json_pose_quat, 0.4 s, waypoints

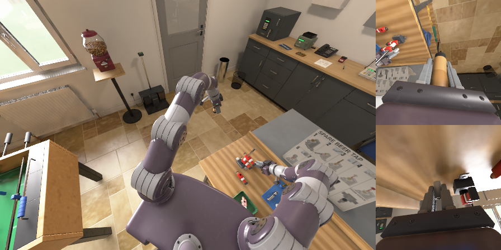R 529 -260 42, 35 53 -77, -83 56 0, 18. L 634 123 327, 20 -28 -94, 81 59 0, 31. Base. Camera 11 31 958, 53 27 -80, 44 -90 0
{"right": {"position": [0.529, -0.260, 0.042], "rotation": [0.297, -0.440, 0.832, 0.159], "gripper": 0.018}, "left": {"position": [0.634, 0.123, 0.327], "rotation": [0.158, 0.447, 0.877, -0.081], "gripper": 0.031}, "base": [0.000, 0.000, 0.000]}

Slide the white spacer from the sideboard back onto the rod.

{"right": {"position": [0.523, -0.242, 0.205], "rotation": [0.296, -0.441, 0.831, 0.162], "gripper": 0.000}, "left": {"position": [0.633, 0.123, 0.327], "gripper": 0.021}}
